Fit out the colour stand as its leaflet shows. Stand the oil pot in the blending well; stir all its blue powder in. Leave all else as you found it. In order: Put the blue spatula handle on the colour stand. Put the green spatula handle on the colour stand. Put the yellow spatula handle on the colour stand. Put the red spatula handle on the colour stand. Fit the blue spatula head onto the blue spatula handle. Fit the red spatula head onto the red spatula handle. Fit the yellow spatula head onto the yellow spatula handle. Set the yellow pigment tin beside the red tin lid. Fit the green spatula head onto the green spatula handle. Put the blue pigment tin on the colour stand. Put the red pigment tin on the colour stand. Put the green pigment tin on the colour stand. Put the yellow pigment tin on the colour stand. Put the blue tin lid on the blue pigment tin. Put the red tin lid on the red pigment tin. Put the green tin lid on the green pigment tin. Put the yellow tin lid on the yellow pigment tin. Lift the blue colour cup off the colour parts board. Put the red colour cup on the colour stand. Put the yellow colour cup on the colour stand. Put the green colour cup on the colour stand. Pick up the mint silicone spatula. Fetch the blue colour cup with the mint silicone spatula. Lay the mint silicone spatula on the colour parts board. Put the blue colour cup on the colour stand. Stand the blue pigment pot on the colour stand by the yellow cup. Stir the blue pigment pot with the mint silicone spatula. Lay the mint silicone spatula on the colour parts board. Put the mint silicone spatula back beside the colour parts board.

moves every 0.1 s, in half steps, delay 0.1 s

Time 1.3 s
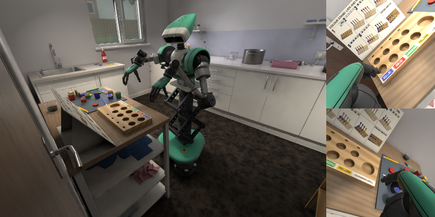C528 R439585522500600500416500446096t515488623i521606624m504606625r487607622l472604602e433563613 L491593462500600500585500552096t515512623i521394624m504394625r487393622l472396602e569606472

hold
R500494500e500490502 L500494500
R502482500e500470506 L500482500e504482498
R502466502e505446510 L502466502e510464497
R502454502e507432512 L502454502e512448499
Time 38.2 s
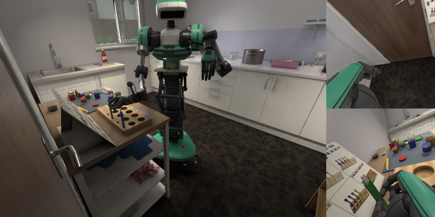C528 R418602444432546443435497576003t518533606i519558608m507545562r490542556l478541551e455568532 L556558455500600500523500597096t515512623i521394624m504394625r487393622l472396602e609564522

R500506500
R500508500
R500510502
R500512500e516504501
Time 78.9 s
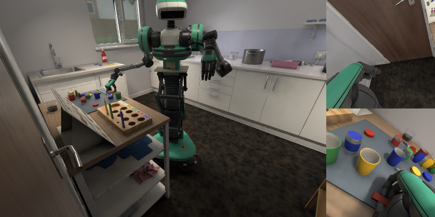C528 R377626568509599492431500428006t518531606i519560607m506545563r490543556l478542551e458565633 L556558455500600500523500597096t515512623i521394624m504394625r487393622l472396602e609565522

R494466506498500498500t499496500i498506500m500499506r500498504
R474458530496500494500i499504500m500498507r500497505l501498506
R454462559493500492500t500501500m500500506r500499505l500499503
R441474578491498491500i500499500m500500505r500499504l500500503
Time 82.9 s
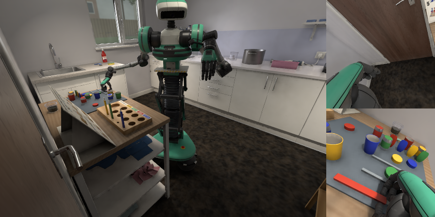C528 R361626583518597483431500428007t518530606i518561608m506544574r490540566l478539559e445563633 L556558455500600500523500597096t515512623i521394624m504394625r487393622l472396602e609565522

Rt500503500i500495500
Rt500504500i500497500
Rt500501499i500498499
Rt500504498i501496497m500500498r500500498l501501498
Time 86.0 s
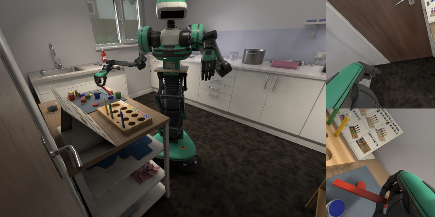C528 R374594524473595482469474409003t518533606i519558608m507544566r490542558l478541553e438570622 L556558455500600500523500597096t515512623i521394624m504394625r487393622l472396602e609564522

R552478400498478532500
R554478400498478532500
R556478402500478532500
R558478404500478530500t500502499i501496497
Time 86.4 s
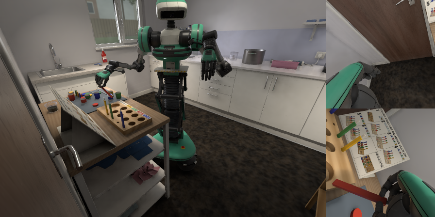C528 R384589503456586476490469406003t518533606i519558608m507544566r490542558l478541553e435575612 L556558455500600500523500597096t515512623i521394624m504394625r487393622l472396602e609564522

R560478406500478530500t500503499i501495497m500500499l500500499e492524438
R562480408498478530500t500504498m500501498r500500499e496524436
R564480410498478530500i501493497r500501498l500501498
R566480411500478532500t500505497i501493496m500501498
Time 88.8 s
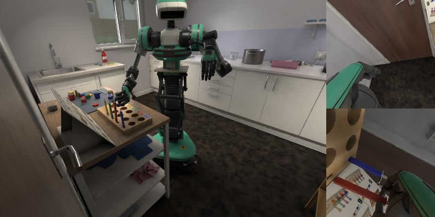C528 R431589430431525432570499428003t518533606i518558608m507544564r490542557l479541552e431578562 L556558455500600500523500597096t515512623i521394624m504394625r487393622l472396602e609565522

hold
R500500500502502498500
R498500500508504493500
R496500500509506491500
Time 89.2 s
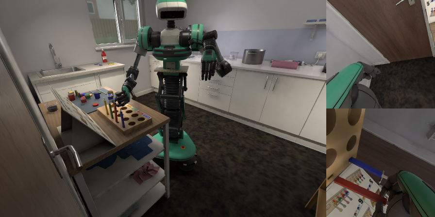C528 R431589430430528434569500427003t518533606i518558608m507544565r490542558l479541553e431578561 L556558455500600500523500597096t515512623i521394624m504394625r487393622l472396602e609565522

R494500502511508489500
R496506502509506491500
R500508502
R500510500
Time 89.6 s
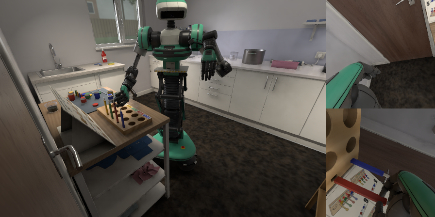C528 R430590430430535438566501425003t518533606i518558608m507544565r490542558l479541553e430577559 L556558455500600500523500597096t515512623i521394624m504394625r487393622l472396602e609565522

R500508500
R500508500
R500510500
R500512500
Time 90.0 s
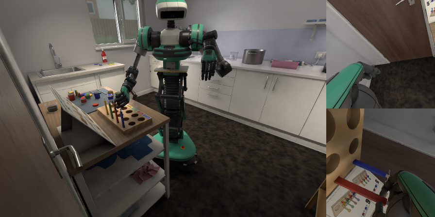C528 R430592430430535438566501425003t518533606i518558608m507544565r490542558l479541553e431578560 L556558455500600500523500597096t515512623i521394624m504394625r487393622l472396602e609565522

R500514500
R500512502
R500512502
R500512500
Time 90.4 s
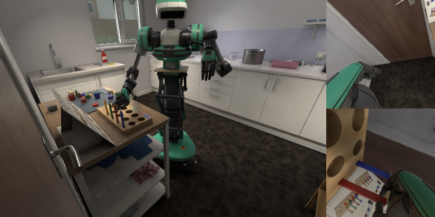C528 R430595430430535438566501425003t518533606i518558608m507544565r490542558l479541553e432578560 L556558455500600500523500597096t515512623i521394624m504394625r487393622l472396602e609565522

R500512500
R500512500
R500512500
R500510500
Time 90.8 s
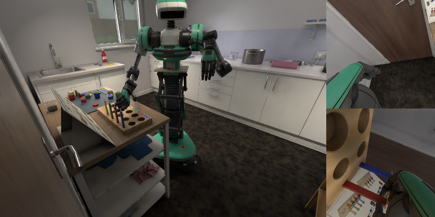C528 R430597430430535438566500425003t518533606i518558608m507544565r490542558l479541553e433579560 L556558455500600500523500597096t515512623i521394624m504394625r487393622l472396602e609565522

R500500500t499501499i501495497m500500501
Ri501494497
Rt500502499m500500499r500500499l500500499
hold
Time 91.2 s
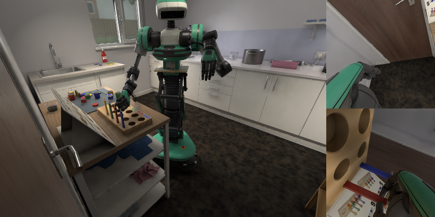C528 R430597430430535438566501425003t517533606i518558608m507544566r490542558l479541553e433579560 L556558455500600500523500597096t515512623i521394624m504394625r487393622l472396602e609565522

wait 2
Ri501495497r500501499
Rt500501499i501497498
R500502500t500499500i500500501r500500501
Ri500501500r500499501
Rt500498500i500502500
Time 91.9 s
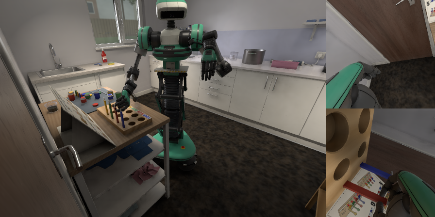C528 R430597430430535438566501425004t517532607i518559609m507544564r490542558l478541552e433579560 L556558455500600500523500597096t515512623i521394624m504394625r487393622l472396602e609565522

Rt500497500i499502499
R500498502t500496501i499504499
R509488509t500496500i499506500m500499504r500500502l500500502
R518480523t500499500m500500506l500499503
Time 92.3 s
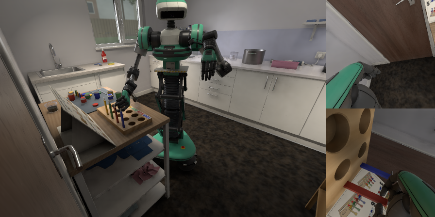C528 R430597431430535438566501425010t517528607i518563608m507544565r490542558l478541552e433579561 L556558455500600500523500597096t515512623i521394624m504394625r487393622l472396602e609565522

R511480543i500503500m500499507r500499506
R496490562m500500506l501498503
R483498571r500499505l501498503
R477504570
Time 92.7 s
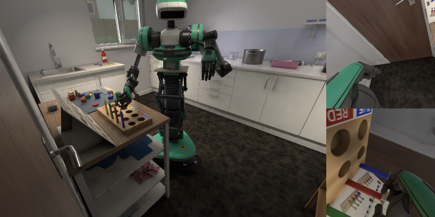C528 R431594442430535438566500425011t517528607i518566608m507543573r490541564l479539556e430580571 L556558455500600500523500597096t515512623i521394624m504394625r487393622l472396602e609565522

R478504560m500500501l500500502
R485502545r500500501
R494500524
Rl500501501
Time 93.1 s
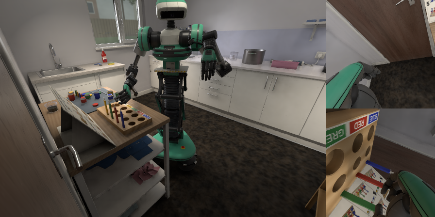C528 R427595451430535438566500425011t517528607i518566608m507543574r490540566l479539558e426579581 L556558455500600500523500597096t515512623i521394624m504394625r487393622l472396602e609565522

hold
hold
Rt500499501i499501502m500500501
Rt501493509i499509511m499501512
Rt501480516i500524517m498511532
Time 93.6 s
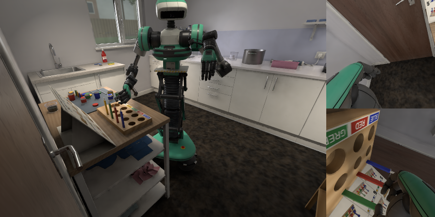C528 R427595451429535438566501425012t517528607i517567609m507543574r490540566l479539559e427579581 L556558455500600500523500597096t515512623i521394624m504394625r487393622l472396602e609565522

Rt501470516i503534514m499539547
Rt499468508i505527506m500560539
Ri506513500m501546520
R500500500t497490498i505506498m502527502
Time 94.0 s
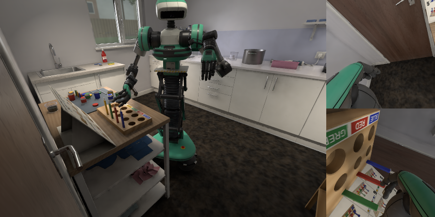C528 R427595451429535439566501425085t518495625i520602625m505588625r490540566l479539559e427579581 L556558455500600500523500597096t515512623i521394624m504394625r487393622l472396602e609565522

Rt498496499m501511499
Ri501503499
R503494510500502496500t499509501i500492501m500492500
R508486526499508492500t500516501i500485501m500487500
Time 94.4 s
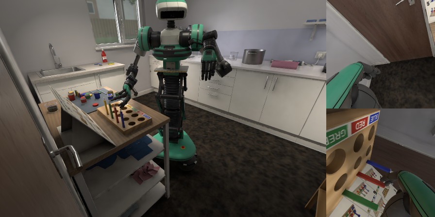C528 R427595451429535439566500425096t515488623i524606624m506605625r490540566l479539559e427579581 L556558455500600500523500597096t515512623i521394624m504394625r487393622l472396602e609565522

R499480548499514486500i500485501m500488500
R476478568499522480500t500511500i500488500m500489500
R451482579500526474500t499511500i500488500m500488500
R431488583500528472500t499514500i500488500m500488500
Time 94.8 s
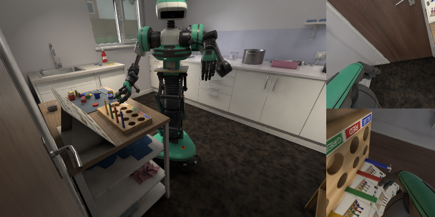C528 R424592462428543446557493418068t515505624i524588625m506589625r490540566l479539559e429579591 L556558455500600500523500597096t515512623i521394624m504394625r487393622l472396602e609565522

R419492579498528472500t500512500i500488500m500488500
R413494576498530470500t500510500i500488500m500488500
R411496572500530470500t500509500i500488500m500488500
R406498570500530470500t500509500i500488500m500488500
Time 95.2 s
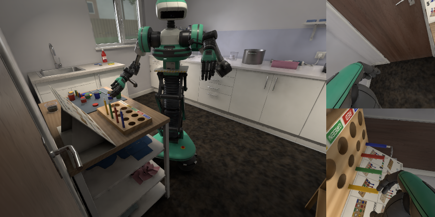C528 R408591478429558460537483409038t515520624i524572625m506574625r490540566l479539559e428575604 L556558455500600500523500597096t515512623i521394624m504394625r487393622l472396602e609565522

R404498568500530472500t500510500i500495500m500495500
R404500566500530472500t500504500i500496500m500495500
R404500564500530472500t500504500m500497500
R402502565500530470500t500502499i500497499m500498499
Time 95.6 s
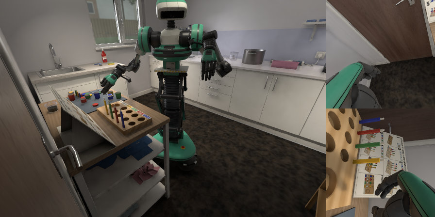C528 R389592493436572474514477404021t515529625i524564626m506565625r490540566l479539559e425570612 L556558455500600500523500597096t515512623i521394624m504394625r487393622l472396602e609565522

R402502565500530470500t501507498i499495499m500496499r500500498l500500499
R402502565500530470500t500501500i500499500m500499500r499500500l500500501
R400502563500530472500t500504499i500498500m500498500r500500499l501500500
R400504565500530472500t500507498i500497499m500497499r500500497l501500498
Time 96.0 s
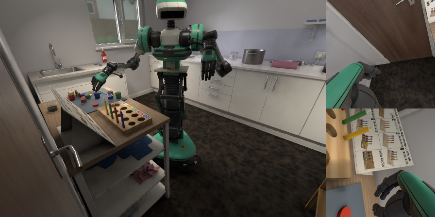C528 R370593506449585486489477403014t515532624i523561625m506562625r490540565l478539559e422566615 L556558455500600500523500597096t515512623i521394624m504394625r487393622l472396602e609565522

R400504563500530472500t500499500i500502500m500501500r500500501l501500500
R400504565500530472500m500502501l500500501
R400502563498530472500t500494502r500500502
R400504565498530470500
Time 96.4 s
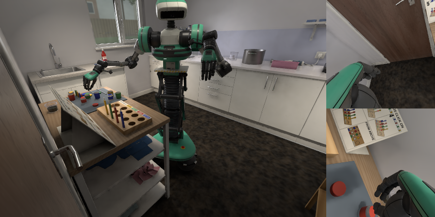C528 R350594519465593494465481408014t515533623i524562625m506562625r490540566l479539559e417562615 L556558455500600500523500597096t515512623i521394624m504394625r487393622l472396602e609565522

R400506565500530470500
R400506565500528472500
R402508565500528474500
R406508562500528474500
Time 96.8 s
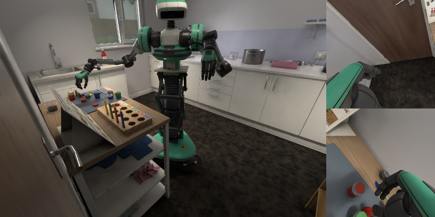C528 R331596532485599499445490417017t515531624i524563625m506563625r490540566l479539560e409558610 L556558455500600500523500597096t515512623i521394624m504394625r487393622l472396602e609565522

R423510551501522478500
R444510536499516486500
R467510522499510492500
R481506513
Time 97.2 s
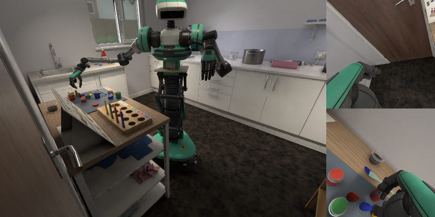C528 R317599542499600499433499426017t515531624i524563625m506563625r490540566l479539560e403553604 L556558455500600500523500597096t515512623i521394624m504394625r487393622l472396602e609565522

R490502507502502500500
R496500504
R498500502
R500500500500500500500
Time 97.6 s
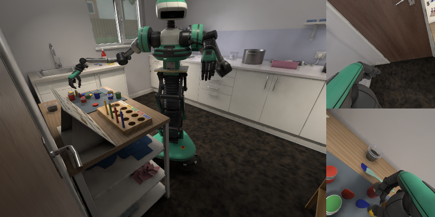C528 R315599543500600500432500427017t515531624i524563625m506563625r490540566l479539560e402553603 L556558455500600500523500597096t515512623i521394624m504394625r487393622l472396602e609565522

hold
hold
hold
R504504496
R508510493500502500500
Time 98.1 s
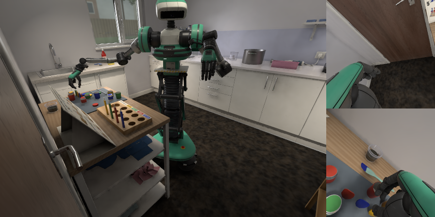C528 R315599543500600500432500427017t515531624i524563625m506563625r490540566l479539560e402553603 L556558455500600500523500597096t515512623i521394624m504394625r487393622l472396602e609565522

R509520491
R509528491
R508538493500502500500
R504542498
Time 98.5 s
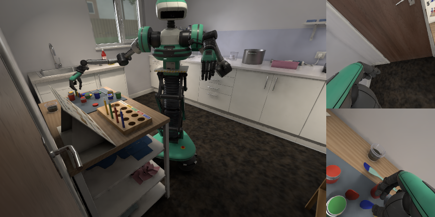C528 R317605541500600500431500428017t515531624i524563625m506563625r490540566l479539560e404555603 L556558455500600500523500597096t515512623i521394624m504394625r487393622l472396602e609565522

R502540500
R500532500t500503500i500498500m500497500
R500520500t500506500i500496500m500495500
R500510500m500495500
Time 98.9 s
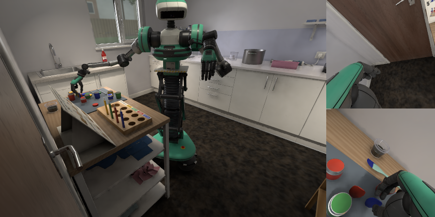C528 R317611541500600500431500428013t515533624i524561625m506560626r490540566l479539560e404557601 L556558455500600500523500597096t515512623i521394624m504394625r487393622l472396602e609565522

Rt500505500i500496500m500494500
Rt500505500i500496500m500494500
R500500500i500496500m500494500
Rt500505500i500496500m500495500
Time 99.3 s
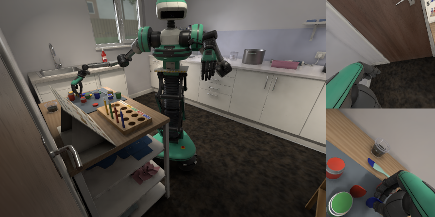C528 R317612541500600500431500428002t515538625i524556625m506554626r490540566l479539560e405557601 L556558455500600500523500597096t515512623i521394624m504394625r487393622l472396602e609565522

Rt500500499i500495500m500499499
Rt500507498i499498499m500497498
Rt501513495i499496498m499494496r500500497l500500497
Rt502519493i498496497m499492496
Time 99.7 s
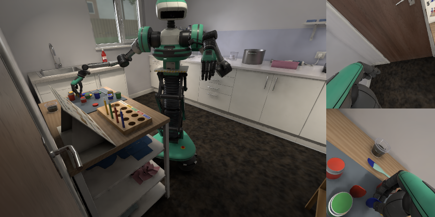C528 R317612541500600500431500428000t515539625i523555625m506553626r490540565l479539559e405557601 L556558455500600500523500597096t515512623i521394624m504394625r487393622l472396602e609565522

Rt502517494i499494498r500500497l501500497
R500488500i499493497m500491496r500500497l501501498
R500466500t501515494r500500497l501501498
R500438500l500500498
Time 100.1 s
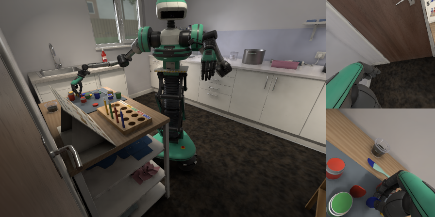C528 R317609541500600500431500428000t516540624i524555625m507553626r490540561l479540556e404556602 L556558455500600500523500597096t515512623i521394624m504394625r487393622l472396602e609565522

R504416498r500500497l500500498
R519410483
R543422457i498494498r500501497l500501498
R566442436
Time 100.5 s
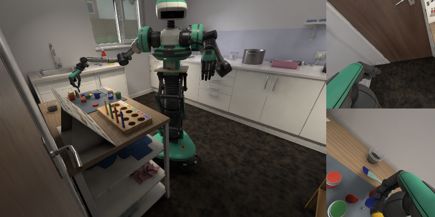C528 R321593537499600500431500428000t516540624i524555625m508553626r490540559l479540553e404554605 L556558455500600500523500597096t515512623i521394624m504394625r487393622l472396602e609565522

R577456425
R581464421r499501499l500501498
R581468421
R581472421500502498500e491494489
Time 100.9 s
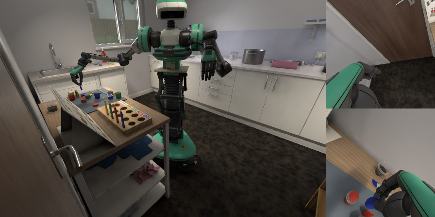C528 R337585522499600500430500428000t516540624i523555625m508553626r490542557l478542551e404555604 L556558455500600500523500597096t515512623i521394624m504394625r487393622l472396602e609565522

R581474423r500501499e487490483
R581476423e482488477
R581476421
R581476421500500500500
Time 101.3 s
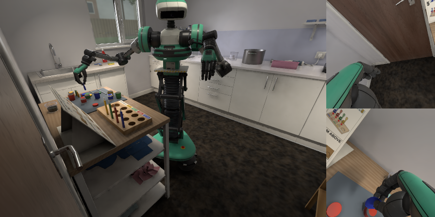C528 R354580506500600500430500429000t516540624i523555625m508553626r490542556l478542551e401552600 L556558455500600500523500597096t515512623i521394624m504394625r487393622l472396602e609565522

R581476421
R581478421
R581478421498502498500
R579478421
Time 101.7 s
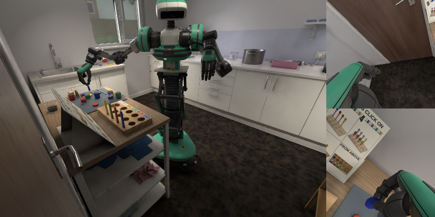C528 R370576490500600500429500429000t516540624i523555625m508553626r490542556l478542551e396548589 L556558455500600500523500597096t515512623i521394624m504394625r487393622l472396602e609565522

R581480421
R581482421500500500500
R581482421
R583482420500502500500
